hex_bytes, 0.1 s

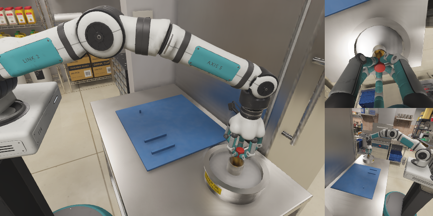R 254 471 467, 0 100 0, 73 0 -68, 19, tips 0 -16 145, 17 -6 145, 11 16 146, -10 15 146, -15 -5 145. Base. Camera 1435, 0 54 84, 100 0 0

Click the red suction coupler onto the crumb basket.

7FE7FF81B800800800D2D800800800800800800800800800800800800800800800800800800
